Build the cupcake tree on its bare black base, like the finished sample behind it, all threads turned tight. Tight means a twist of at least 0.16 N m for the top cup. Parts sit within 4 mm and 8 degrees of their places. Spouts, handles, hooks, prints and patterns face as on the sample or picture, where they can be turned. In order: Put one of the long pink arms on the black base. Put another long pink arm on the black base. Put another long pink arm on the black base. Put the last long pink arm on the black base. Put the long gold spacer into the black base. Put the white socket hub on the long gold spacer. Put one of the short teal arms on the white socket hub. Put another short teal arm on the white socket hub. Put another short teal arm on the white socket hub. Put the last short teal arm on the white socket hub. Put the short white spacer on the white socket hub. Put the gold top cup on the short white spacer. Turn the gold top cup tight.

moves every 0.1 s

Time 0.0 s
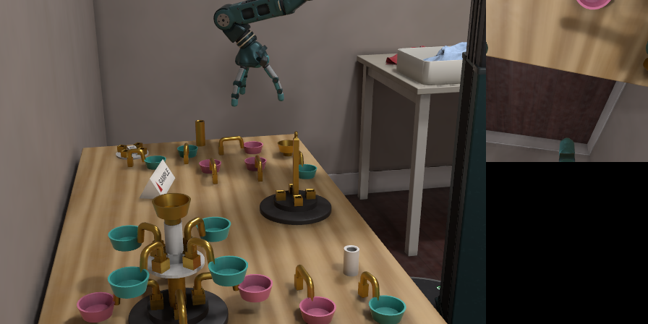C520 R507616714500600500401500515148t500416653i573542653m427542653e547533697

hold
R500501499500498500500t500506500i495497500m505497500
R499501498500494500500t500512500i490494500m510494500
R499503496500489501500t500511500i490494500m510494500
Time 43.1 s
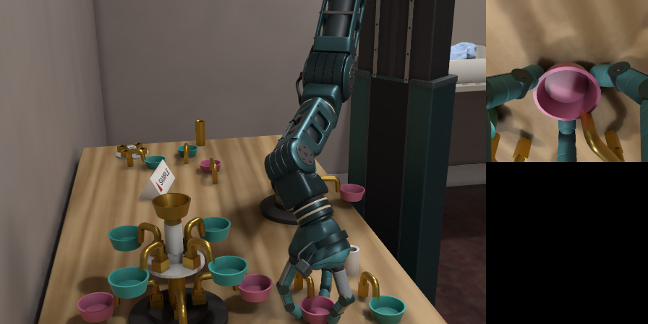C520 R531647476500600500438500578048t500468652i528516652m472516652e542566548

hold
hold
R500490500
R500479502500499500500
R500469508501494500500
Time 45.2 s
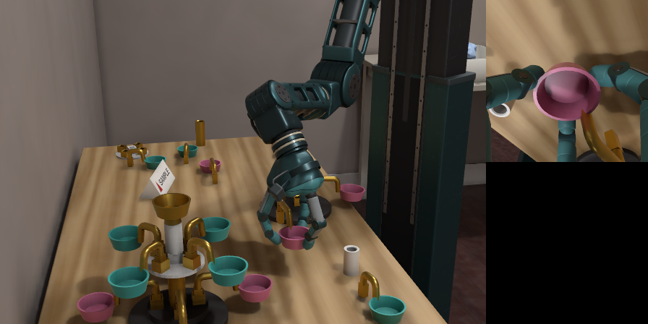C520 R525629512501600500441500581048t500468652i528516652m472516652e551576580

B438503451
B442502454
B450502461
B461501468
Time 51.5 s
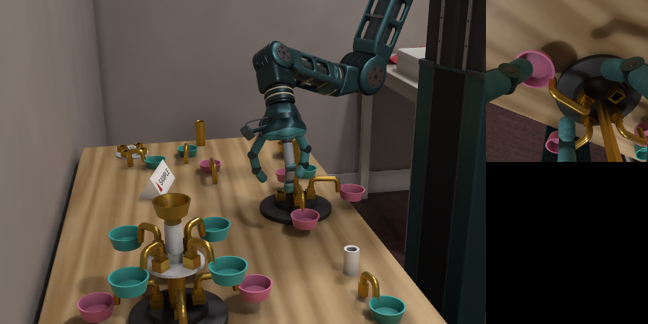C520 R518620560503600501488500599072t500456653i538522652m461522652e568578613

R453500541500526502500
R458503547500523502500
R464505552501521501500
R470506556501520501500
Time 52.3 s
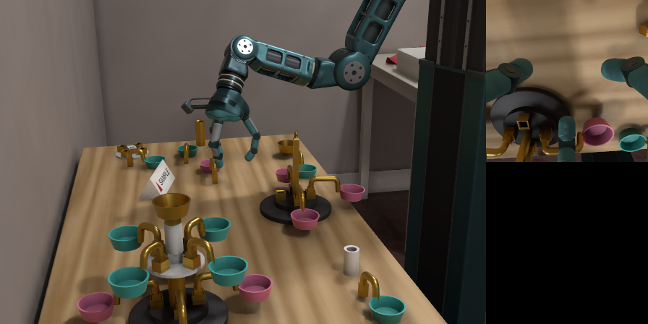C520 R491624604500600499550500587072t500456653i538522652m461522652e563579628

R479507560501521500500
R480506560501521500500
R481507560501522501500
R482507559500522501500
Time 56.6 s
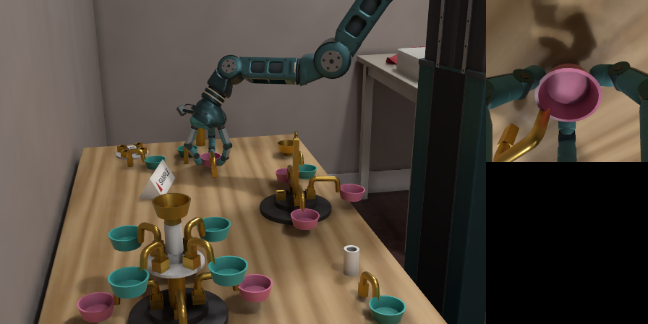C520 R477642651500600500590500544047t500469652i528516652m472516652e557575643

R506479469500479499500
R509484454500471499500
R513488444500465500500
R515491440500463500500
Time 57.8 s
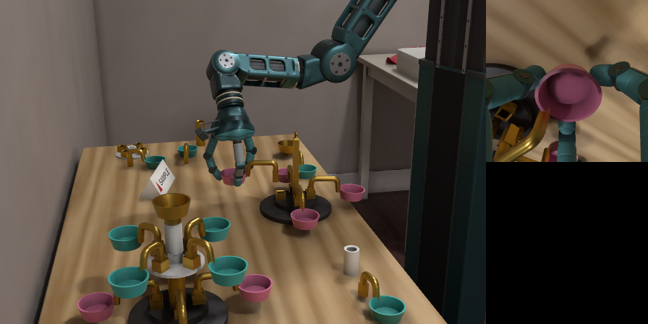C520 R495630587501600500473500596048t500469652i528516652m472516652e553572620

R507506484499491500500i483488492m517488492
R503503494i483488493m517488493
Ri483488493m517488493
Ri483488493m517488493
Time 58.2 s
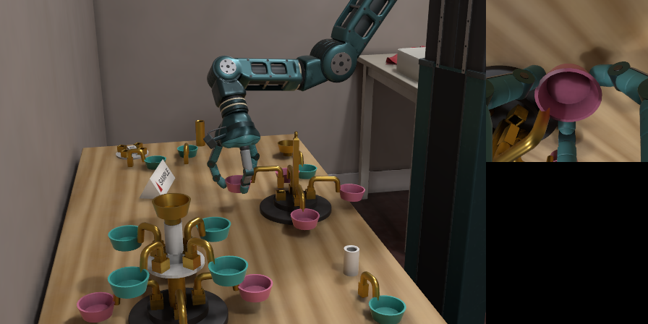C520 R497632581501600499462501592047t500469652i528516652m472516652e553572618

Ri483488493m517488493
R500501500i483488493m517488493
R499502500i483488493m517488493
R499503500499501499500i483488493m517488493
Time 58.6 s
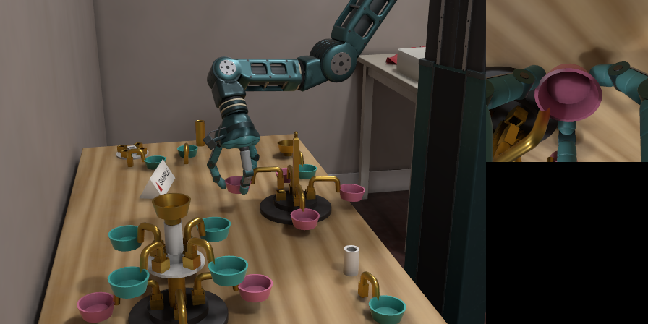C520 R497633581501600499462501592047t500469652i528516652m472516652e553572618

R499504501t500516494i483488493m517488493
R500504501i483488493m517488493
R500503500i483488493m517488493
R500504500i483488493m517487493
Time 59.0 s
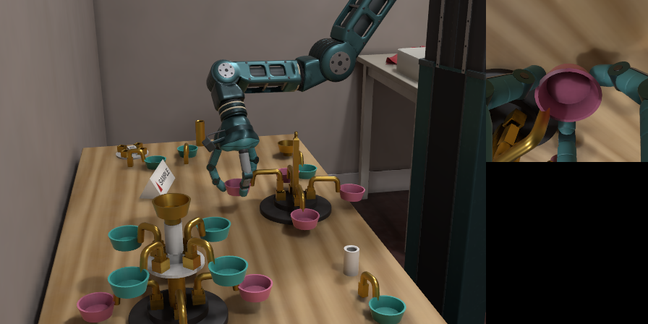C520 R497634581501600498463502593047t500469652i528516652m472516652e552572618

R500505500i483487493m517487493
R500506500i483487493m517487493
R500507500i483487493m517487493
R500508500i483487493m517487493
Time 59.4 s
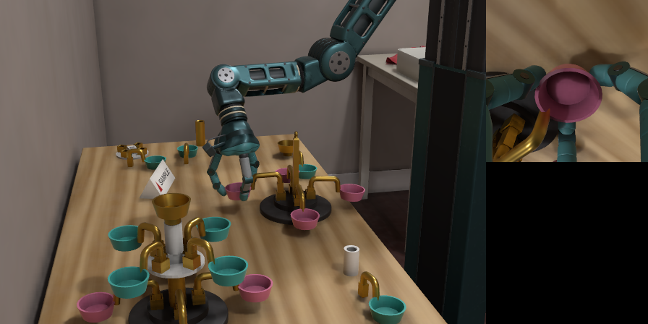C520 R497637581502600498463502593047t500469652i528516652m472516652e552571618

R500508500i483487493m517487493
R500507500i483487493m517487493
R499505500i483487493m517487493
R499504500i484487493m517487493
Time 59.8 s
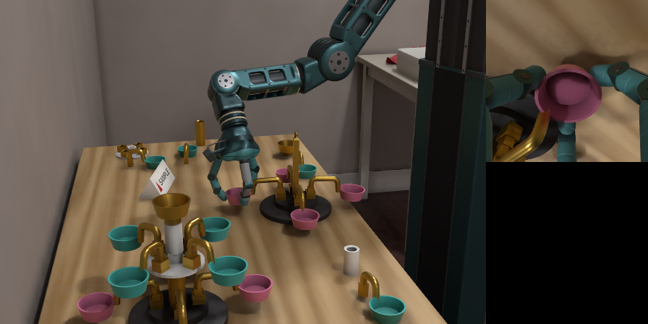C520 R497640581502600498463502593047t500469652i528516652m472516652e552571618

Ri484487493m517487493
Ri484487493m517487493
Ri484487493m517487493
Ri484487493m517487493
Ri484487493m517487493
Ri484487493m517487493
Ri484487493m517486493
Ri484487493m517486493
Ri484487493m517486493
Ri484487492m517486492
Ri484487492m517486492
Ri484487493m517486493
Rt500508497i492493497m509493497
R500499500t500501500i500500501m501500500
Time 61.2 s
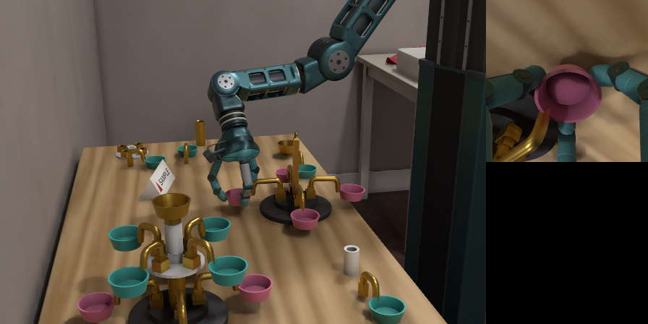C520 R497640581502600498463502593048t500469652i528516652m471517652e551571618

Rt500499500i501501500m499500500
R500498500t500499500i501501500m499501500
Rt500498500i502501500m499501500
R500498500t500498500i502501500m498501500
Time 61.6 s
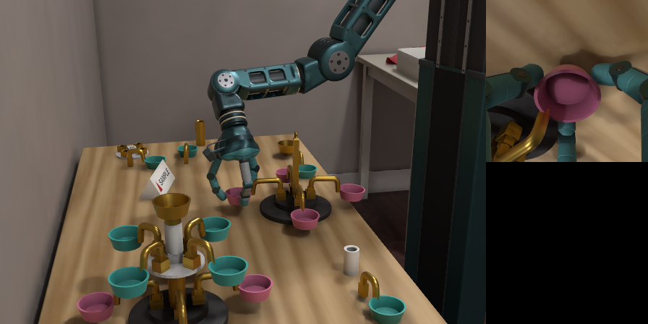C520 R497640581501600498463502593053t500466652i530517652m469518653e552571618

Rt500491500i507504500m493504500
Rt500489500i508505500m491505500
Rt500492500m494503500
hold
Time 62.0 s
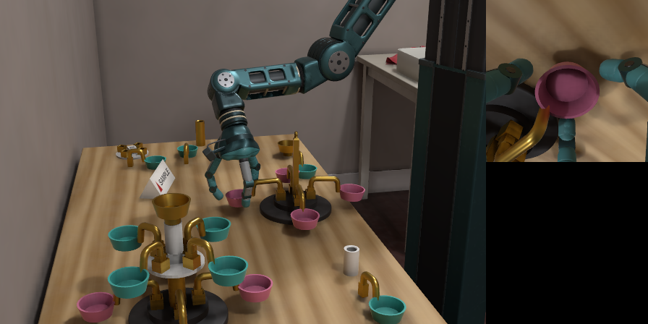C520 R497639581501600498463502593071t500456652i537522652m462522653e552571618

hold
R500493500
R500486500t500503500i498499500m503499500
R499481500t500508500i493496500m507496500
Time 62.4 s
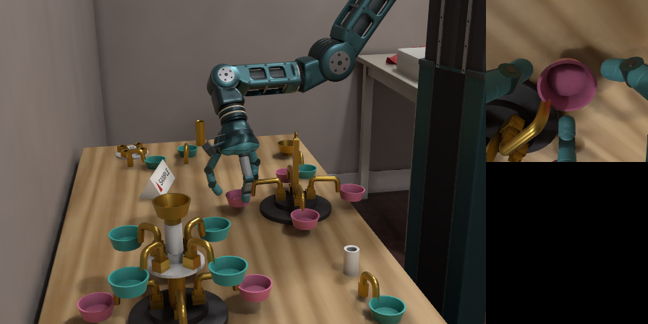C520 R497635581501600498463502593069t500457652i537522652m463522653e552571618

R498480502t500512500i490494500m511494500
R494478507501503501500t500512500i490494500m511494500
R490478511502507501500t500503499i496498499m504498499
R489480513501512500500t500508498i490494497m510494497
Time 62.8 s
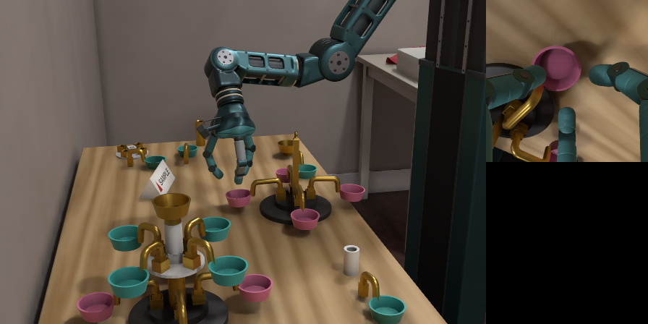C520 R494627584500600500469500595047t500468652i528516652m473516652e552572619

R489484513500514500500t500501500i499500500m501500500
R492489510500512501500t500506499i493496498m507496498
R494492508500508500500t500499501i502501501m498501501
R497496504500504500500t500503499i495497499m505497499
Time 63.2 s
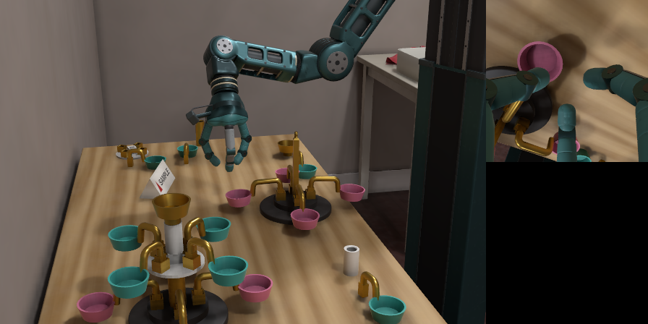C520 R491622589500600499484501599037t500472652i523513651m477513651e552572622

Rt500498501i503502502m497502502
hold
Ri503502501
hold
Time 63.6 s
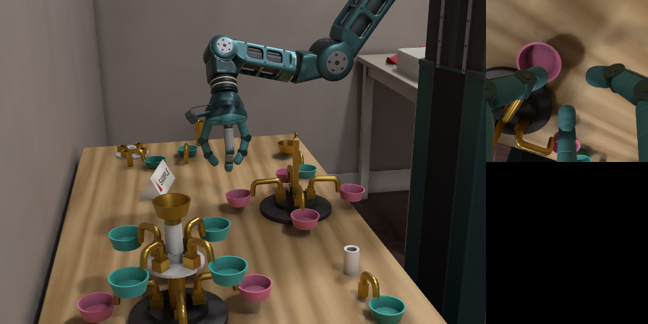C520 R491622588500600499484501599041t500471652i525514652m475515653e552572622

B501500495
B503500486
B506500474
R499500501 B508500463
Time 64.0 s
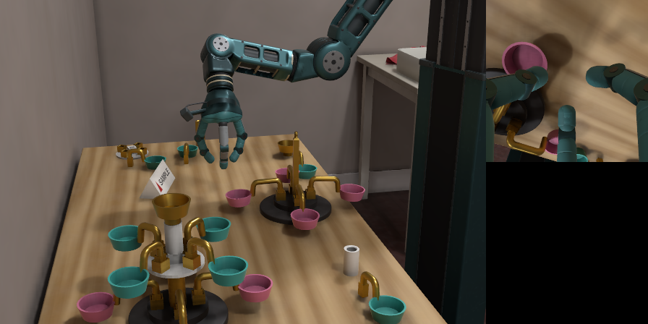C520 R487622594500600500489500599042t500471652i525515652m475515653e550572624

B510500453
B512499445
R499500501500501500500 B514499438
B516499431
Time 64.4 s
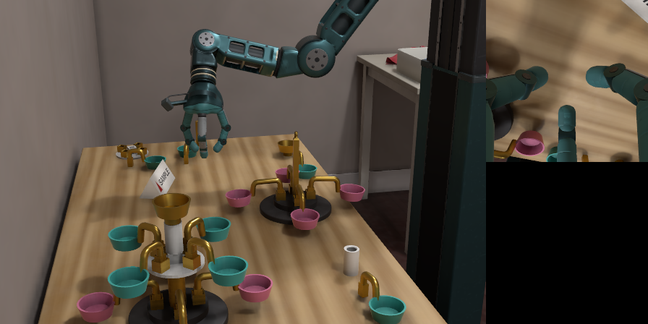C520 R477622611500600500504500600042t500471652i525515652m475515653e543572632

B517499426
B518499421
B518499419
B518499417
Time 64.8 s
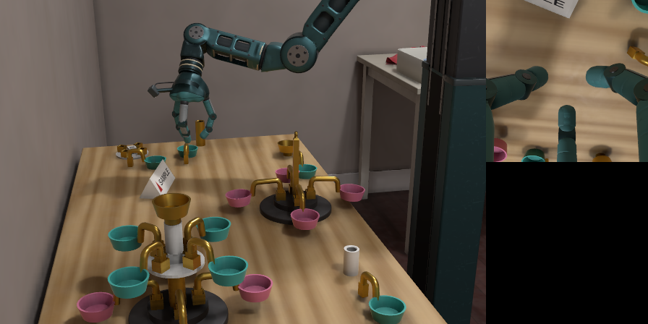C520 R467622641500600500526500596042t500471652i525515652m475515653e536572647

R501500501 B519499417
B518499419
B517499422
B516499426
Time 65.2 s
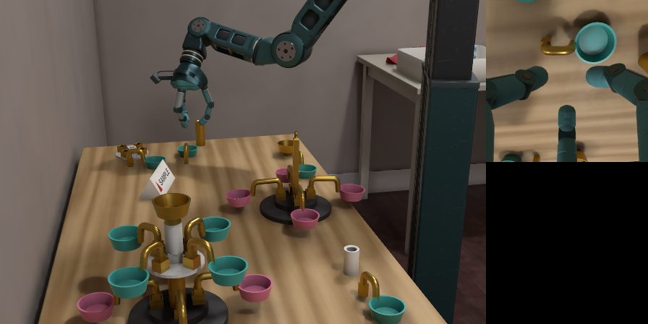C520 R464622678500600500551500586042t500471652i525515652m475515653e532572663

B516499432
B514499440
R500500499 B512499447
B510499456
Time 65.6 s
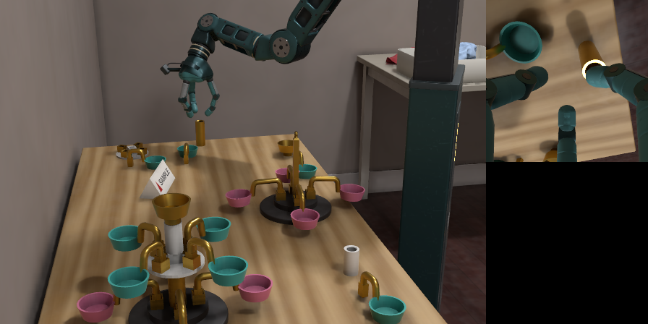C520 R467622701500600500565500576042t500471652i525515652m475515653e532572676

R500499499 B508499467
R500499499 B505500477
B502500488
R500500498
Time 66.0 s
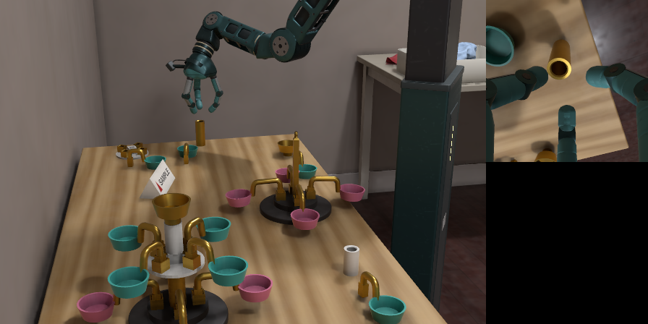C520 R469622709500600500569500572042t500471652i525515652m475515653e532572681

hold
hold
R499499500500499500500
hold
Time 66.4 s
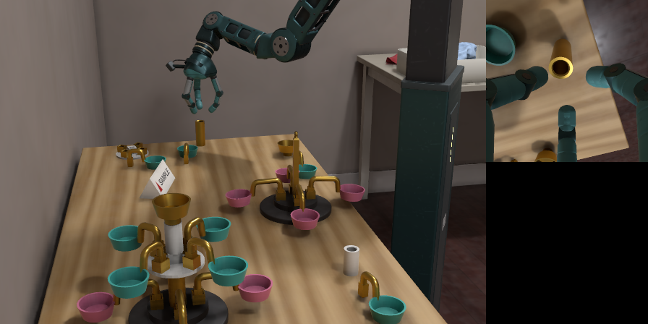C520 R469622708500600500568500573042t500471652i525515652m475515653e532572680

hold
hold
R499501499
R498503498
R498507497
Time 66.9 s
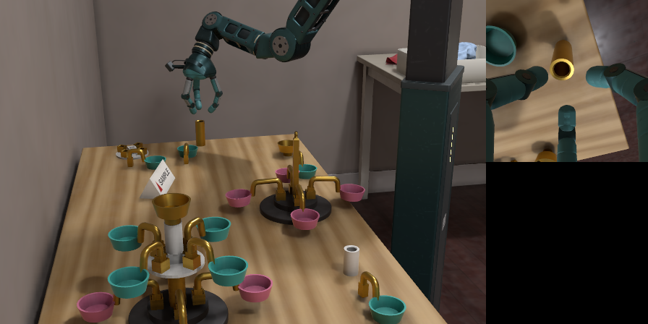C520 R468622708500600500568500573042t500471652i525515652m475515653e532572680

R499511497500499500500
R499515498
R499518498
R499516498
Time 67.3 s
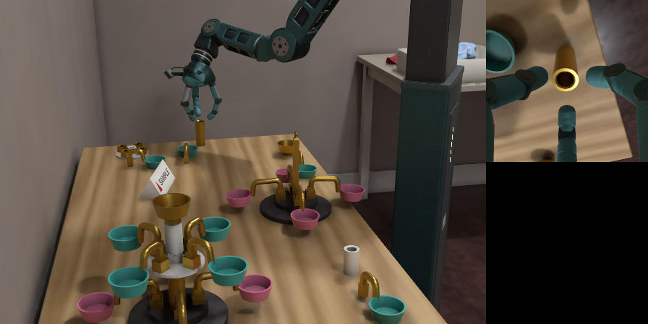C520 R468628707500600500568500574042t500471652i525515652m475515653e532572680

R499513499
R499508500
R500505500
R500502500
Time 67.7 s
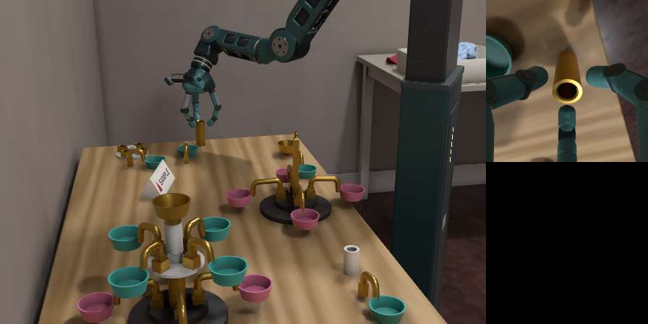C520 R467632707500600500568500574042t500471652i525515652m475515653e532572680

hold
hold
Rt500505500i496497500m506497499
Rt500511500i491495500m511494499
Rt500512500i490494500m511494500
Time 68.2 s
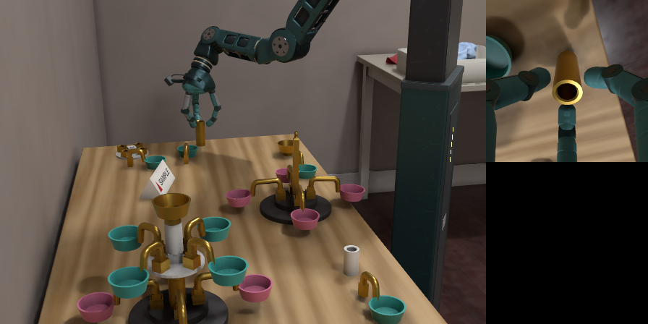C520 R467632707500600500568500574033t500476652i522513652m479512652e532572680

Rt500501499i498499499m502499499
Rt500505497i492496496m507496496
Rt500511495i486492492m514492492
Rt500515493i482490490m518490490
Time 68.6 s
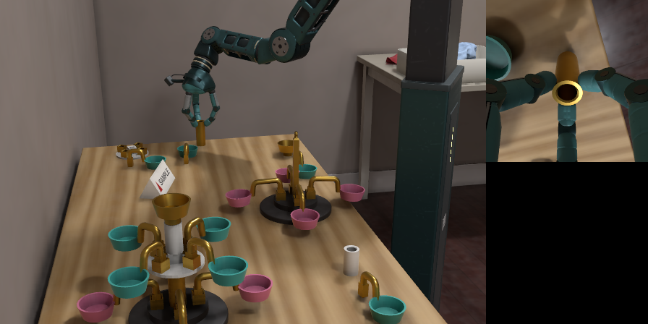C520 R467632707500600500568500574023t500480651i518510651m484509651e532572680

Rt500514494i483490491
hold
hold
R500490500
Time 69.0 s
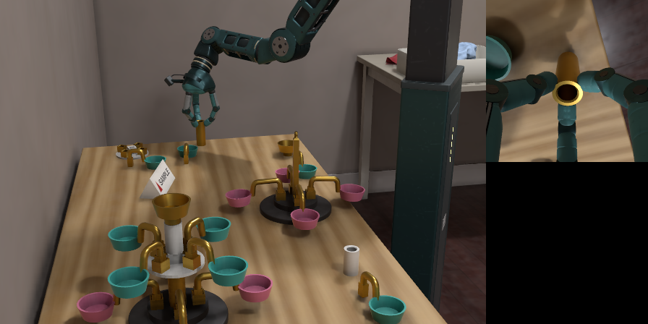C520 R467632707500600500568500573022t500481651i517510651m484509651e532572680

R502481499
R507478496500499499500
R515482492500498499500
R525488487
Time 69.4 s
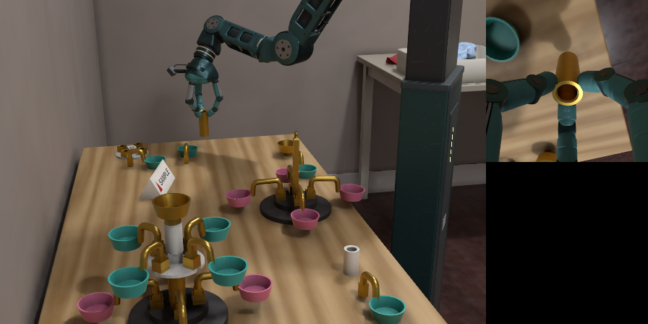C520 R471624705500600500566500575022t500481651i517510651m484509651e534574678

R533496483
R531500484499501500500
R523501488499502500500
R512501494
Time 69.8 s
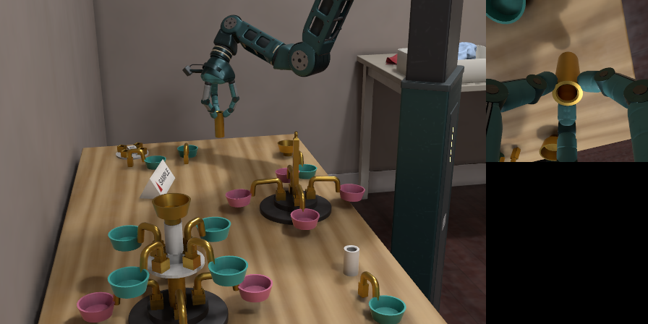C520 R483624698500600499568501574022t500481651i517510651m484509651e544580672

hold
hold
hold
hold
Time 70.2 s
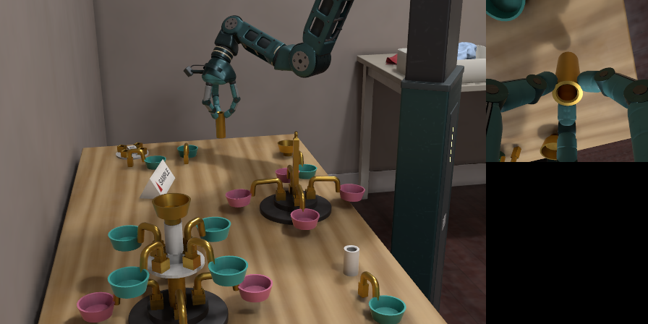C520 R483624698500600499568501574022t500481651i517510651m484509651e545580671

R500497499
R500491500e500492499
R500483500e500483500
R500476500e500478500
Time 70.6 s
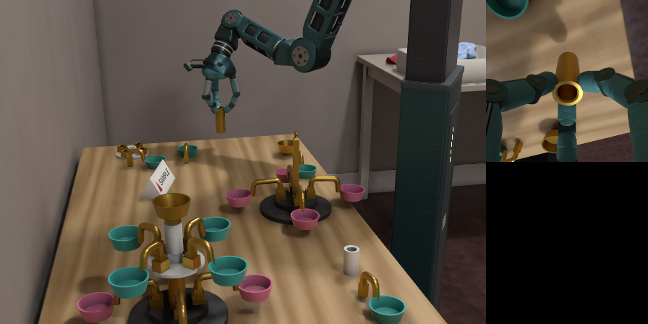C520 R483620698500600499568501574022t500481651i517510651m484509651e545577671

R500474500e500478500
R500475500e500478500
R500477500e500478500
R500478500e500479500
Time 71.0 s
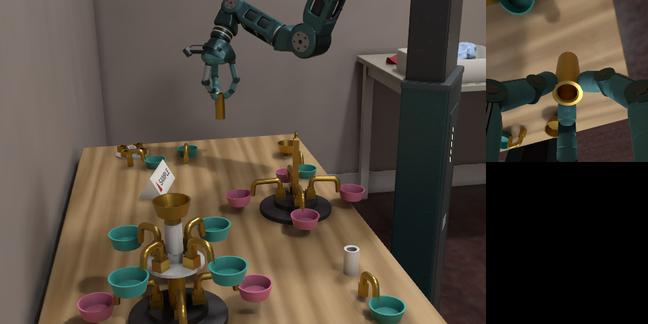C520 R483609698500600499568501574022t500481651i517510651m484509651e545568671

R500481500e500480499
R500487500i484490491m516489491e501480499
R500494500i484490491m516489491
Ri484490491m516489491
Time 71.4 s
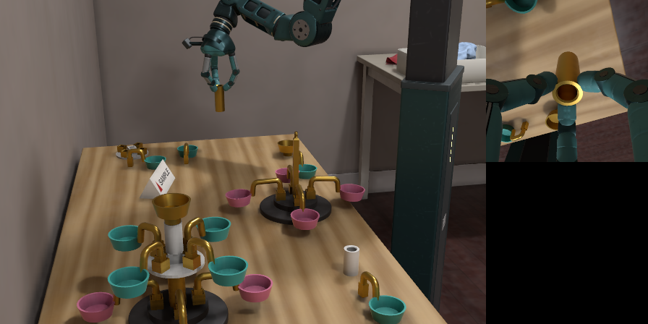C520 R483604698500600499568501574022t500481651i517510651m484509651e545560671

Ri484490492m516489491
R500499500i484490492m516489491
Ri484490492m516489491
R501499497i484489491m516489491
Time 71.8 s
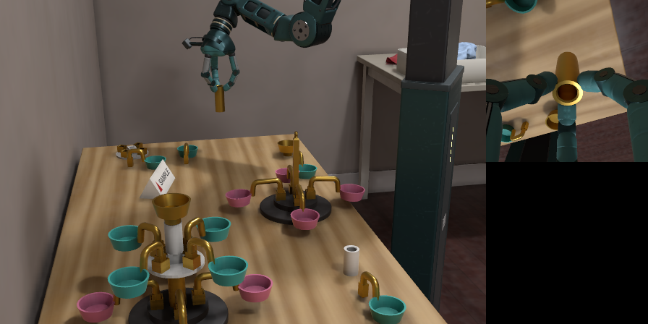C520 R483604698500600499568501574022t500481651i517510652m484509651e545561671

R504498488i484489491m516489491
R508496477501499500500i484489491m516489491
R512493463501498500500i484489491m515489491
R516490452501497500500i484489491m515489491
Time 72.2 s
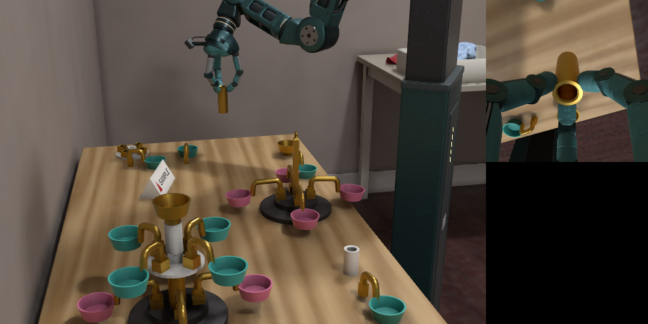C520 R485603689500600500567500574022t500481651i517510652m484509651e549563666

R519489444500496500500i484489491m515489491
R521488441500496499500i484489491m515489491
R522488440500495499500i484489491m515489491
R522487441499494500500i484489491m515489491
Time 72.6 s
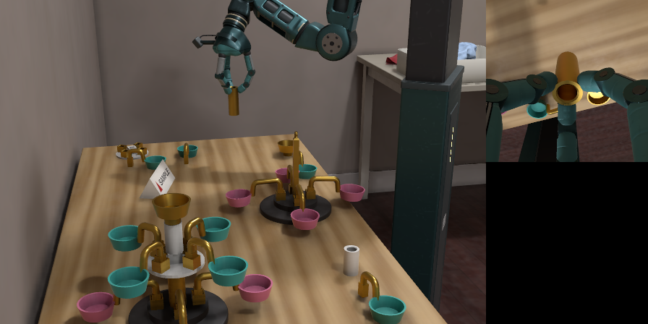C520 R495597662500600502561499579022t500481651i517510652m484509651e560566655

R523487441499492500500i484489491m515489491
R524487441499491500500i484489491m515489491
R524487441499490500500i484489491m515489491
R525487441499489499500i484489491m515489491
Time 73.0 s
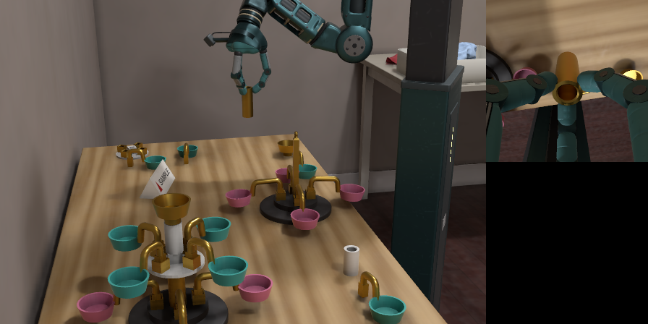C520 R504592637500600501550499587022t500481651i517510652m484509651e570567650

R525487441499488499500i484489491m515489491
R526487442499487500500i484489491m515489491
R526487442499487500500i484489491m515489491
R527487442499487500500i484489491m515489491
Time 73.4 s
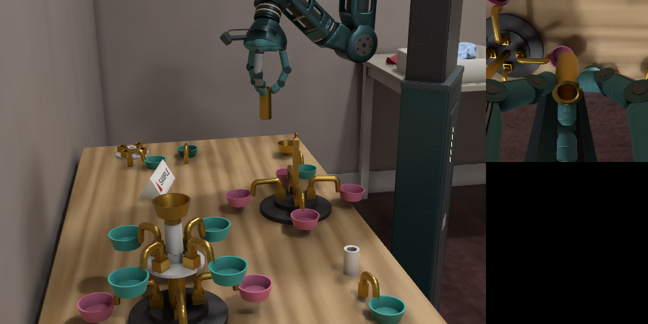C520 R515586613500600502534499594022t500481651i517510652m484509651e571567651

R528487441498488500500i484489491m515489491
R528488443498490500500i484489491m515489491
R525491449498492500500i484489491m515489491
R522495457498494500500i484489491m515489491
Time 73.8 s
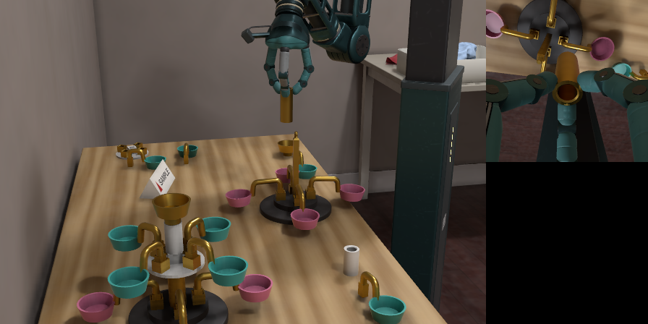C520 R526582591499600500520500598021t500481651i517510652m484509651e566567646

R516501469498496500500i484489491m515489491
R509504481i484489491m515488491
R504503492i484489491m515488491
Ri484489491m515488491
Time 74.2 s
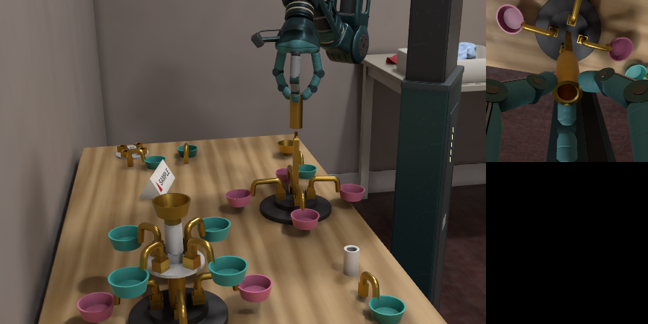C520 R530583584499600499518501598021t500481651i517510652m484509651e565567643

Ri484489491m515488491
Ri484489491m515488491
R500501500i484489491m515488491
R500502501500499500500i484488491m515488491
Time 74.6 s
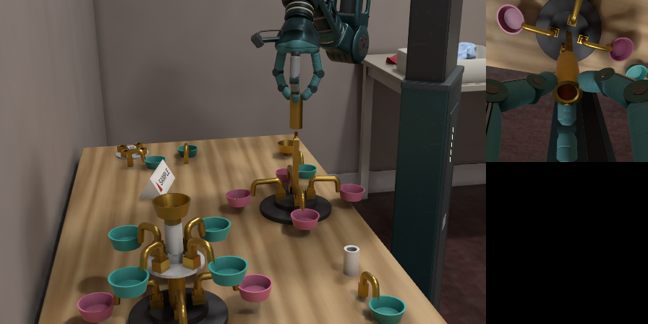C520 R530583584499600499518502598021t500481651i517510652m484509651e565567643

R500504501i484488491m515488491
R500506501i484488491m515488491
R500508501i485488491m515488491
R500508500i485488491m515488491
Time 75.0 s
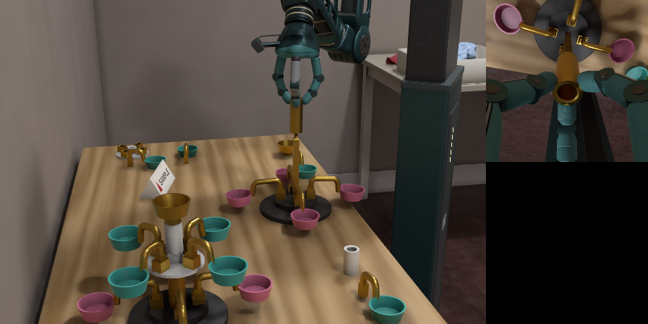C520 R530586584499600499517501598021t500481651i517510652m484509651e566567645

R500508500i485488491m515488491
R500509500i485488491m515488491
R500511500i485488491m515488491
R500513500i485488491m515488491
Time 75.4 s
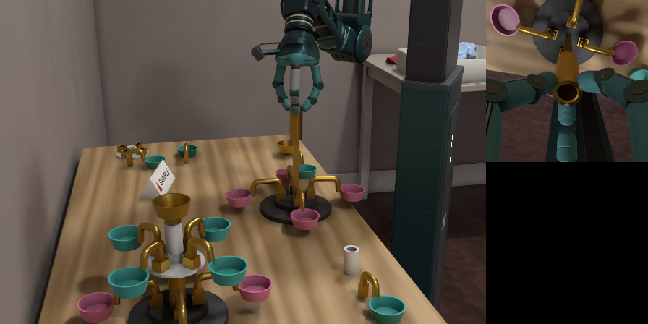C520 R530590584499600499517501598021t500481651i517510652m484509651e568567647

R500516500i485488491m515488491
R500522501i485488491m515488491
R500527501i485488491m515488491
R500532500500500500500i485488491m515488491
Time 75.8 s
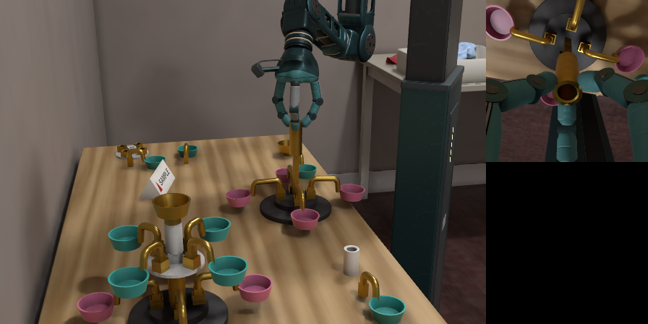C520 R530600584499600499517501598021t500481651i517510652m484509651e570567650

R500536500i485488491m515488491
R500537500i485488491m515488491
R500536501i485488491m515488491
R500532501i485488491m515488491
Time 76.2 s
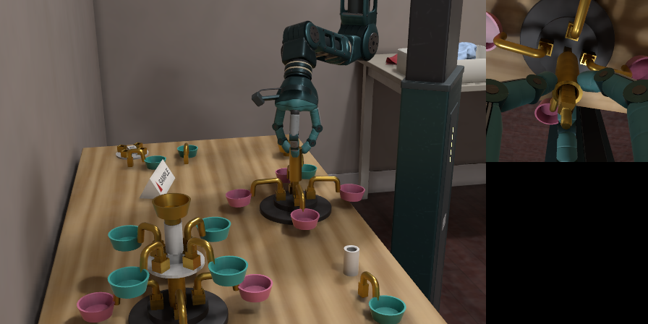C520 R530614584499600499517501598021t500481651i517510652m484509651e573567654

R500529501i485488491m514488491
R500523500i485488491m514488491
R500518500i485488491m514487491
R500511500i485488491m514487491
